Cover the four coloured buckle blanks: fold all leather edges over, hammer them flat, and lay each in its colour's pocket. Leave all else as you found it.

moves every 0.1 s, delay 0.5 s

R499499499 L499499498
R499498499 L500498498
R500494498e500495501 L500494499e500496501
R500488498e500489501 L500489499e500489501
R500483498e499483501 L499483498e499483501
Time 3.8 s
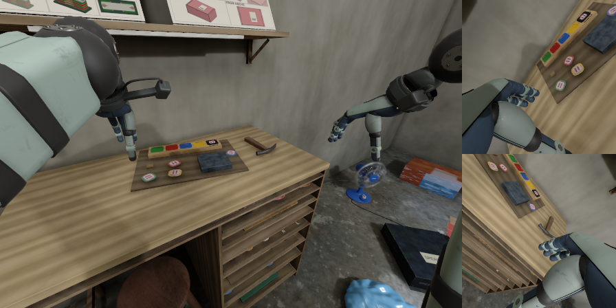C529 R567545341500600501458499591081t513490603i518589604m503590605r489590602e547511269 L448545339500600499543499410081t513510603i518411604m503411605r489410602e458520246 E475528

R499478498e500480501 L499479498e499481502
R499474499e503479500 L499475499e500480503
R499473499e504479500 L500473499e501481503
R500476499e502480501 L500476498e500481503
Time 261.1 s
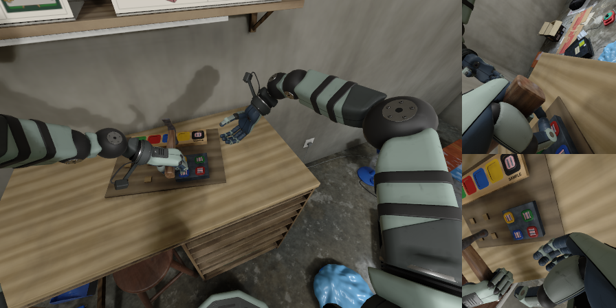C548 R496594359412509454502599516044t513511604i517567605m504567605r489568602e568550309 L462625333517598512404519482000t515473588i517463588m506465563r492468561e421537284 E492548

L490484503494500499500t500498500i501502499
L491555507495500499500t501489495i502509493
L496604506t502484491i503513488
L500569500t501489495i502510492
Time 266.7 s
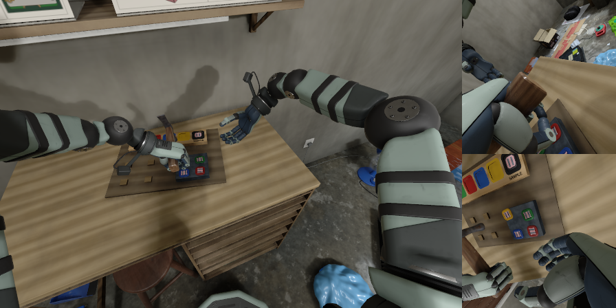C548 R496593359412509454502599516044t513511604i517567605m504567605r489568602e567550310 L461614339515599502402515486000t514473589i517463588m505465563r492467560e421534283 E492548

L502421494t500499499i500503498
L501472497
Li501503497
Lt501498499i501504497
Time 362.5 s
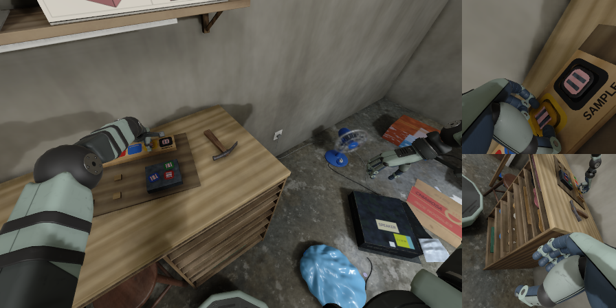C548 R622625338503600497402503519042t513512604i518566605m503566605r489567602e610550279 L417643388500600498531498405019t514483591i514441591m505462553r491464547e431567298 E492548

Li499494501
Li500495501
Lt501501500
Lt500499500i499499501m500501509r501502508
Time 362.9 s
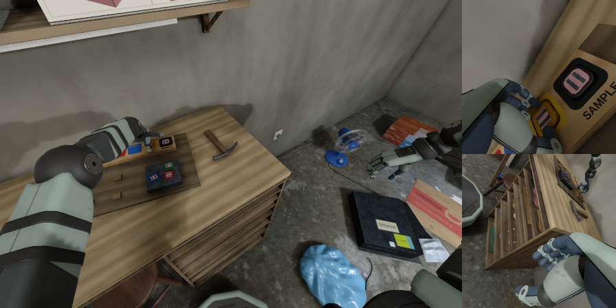C548 R622625338503600497402503519042t513512604i518566605m503566605r489567602e610550279 L417643387500600498531498405022t514485591i514439591m505462553r491464547e431567298 E492548

Lt500497500i500503500
Lt500495499i500506499m500501505r500501504
Lt501494499i501507499m500500498r500500498
L499496498t500501500i499498501m500500502r500500502
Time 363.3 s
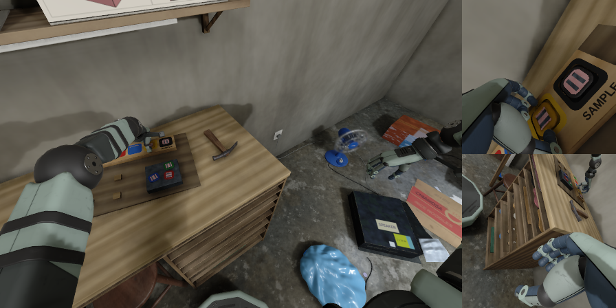C548 R622625338503600497402503519042t513512604i518566605m503566605r489567602e610550279 L417643388500600498531498405027t513488590i514434591m505462553r491464547e431567298 E492548

L499491498t501502501i499495502m500500503r500500503
L499485498t500503501
L501483495t500503500i500497500
L505485484500497500500t498505500i499496499
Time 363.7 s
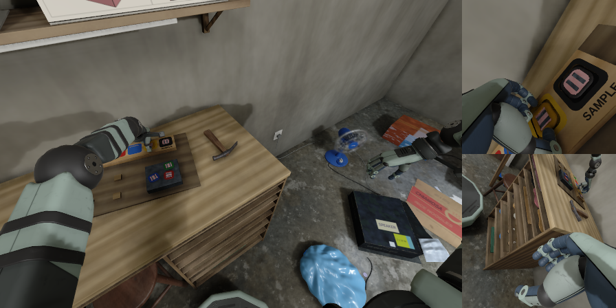C548 R622625337503600497402503519042t513512604i518566605m503566605r489567602e610550279 L417643387500600498531498405020t513484590i514439590m505464560r492466553e431567298 E492548

L509490471500494500500t499504500
L514493459500491500500i500498500
L516495452500490500500e496463484
L517497449500489500500
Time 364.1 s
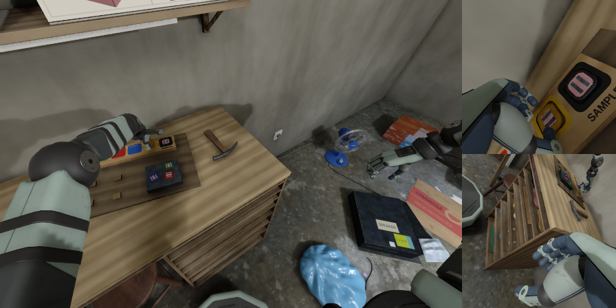C548 R622625337503600497402503519042t513512604i518566605m503566605r489567602e610550279 L417638387500600498531498405025t514486591i513434592m505464563r492466556e431562297 E492548

L517500450500489499500
L516501454499490499500
L514502458499491500500
L512502464499493500500
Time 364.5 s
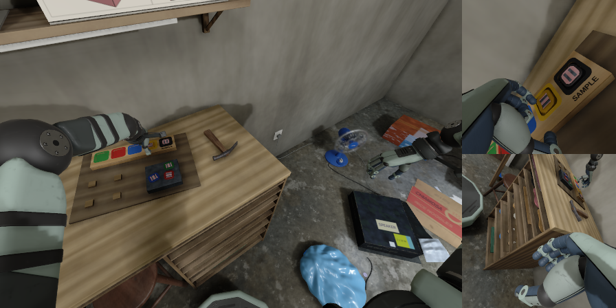C548 R622625337503600497402503519042t513512604i518566605m503566605r489567602e610550279 L423635369500600499543499410030t513490591i513431591m505464563r492466556e429545291 E492548

L510502472500495500500
L505501483500497500500
L501501493
hold
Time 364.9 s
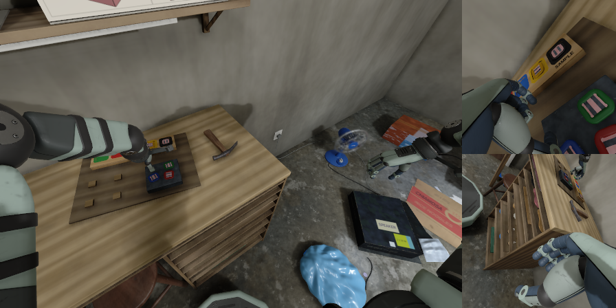C548 R622625338503600497402503519042t513512604i518566605m503566605r489567602e610550279 L429635353501600499555499416030t513490591i513431591m505464563r492466556e430535286 E492548

hold
hold
hold
L499508500500499500500t501498500
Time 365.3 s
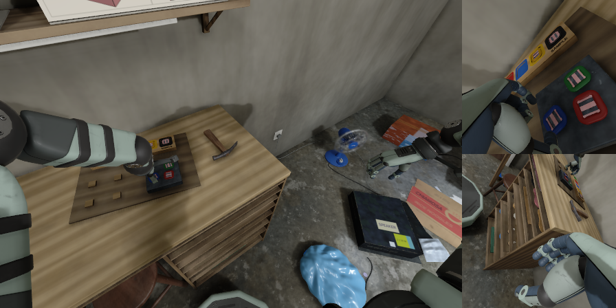C548 R622625338503600497402503519042t513512604i518566605m503566605r489567602e610550279 L432635345501600499559499419030t513490591i513431591m505464563r492466556e431533285 E492548

L499516500t500497500i500503500m500500499r500500499
L499517500t500499500i500501500m500499500r500501500
L499512500t500499500i500501500r500501500
L499506499t500496499i500503499m500500499r500500499
Lt500499500i500501500m500501500r500499500
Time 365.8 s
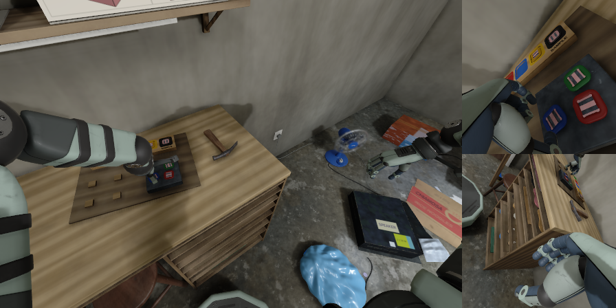C548 R622625338503600497402503519042t513512604i518566605m503566605r489567602e610550279 L432636345501600499559499419030t513490591i513431591m505464563r492466556e431534285 E492548

Lt500497500i500504500m500500499r500499499
Lt501495500i501506500m500500497r500500498
Lt501494499i501506499m500500497
Lt501494499i501505499m500500497r500500498
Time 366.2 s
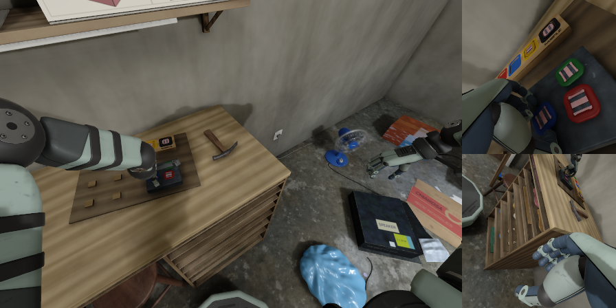C548 R622625338503600497402503519042t513512604i518566605m503566605r489567602e610550279 L431642346500600499560499420028t513488591i513433591m505463562r492467556e432537288 E492548

Lt500495499i500504499m500500497r500500498
Lt500498500i500502500r500500498
Li500502501m500500497r500500498
Lt500498500i500503501r500499498
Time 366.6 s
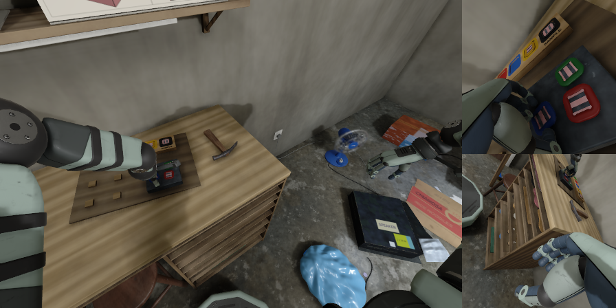C548 R622625338503600497402503519042t513512604i518566605m503566605r489567602e610550279 L431642346500600499560499420021t513484590i514438590m505463560r492466554e432537288 E492548

Lt500497500
L499497498t501496500
L499494498i501504499m500500501
L499490499t501496499
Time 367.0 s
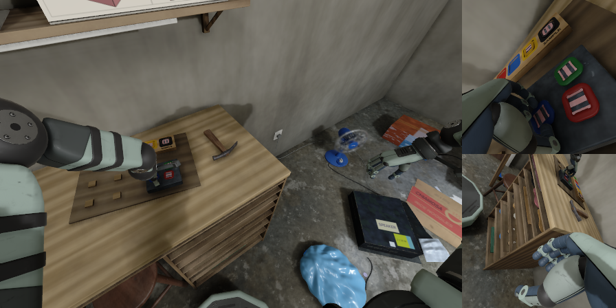C548 R622625338503600497402503519042t513512604i518566605m503566605r489567602e610550279 L432642346501600499560499420017t513481590i514440590m505463557r492466551e432537288 E492548

L498487501t500495498i501505498
L493485507500501500500t500494498i500506498m500499499r500499499
L486486515500503500500m500499498r500499498
L478491524500506500500t500493498i501507498
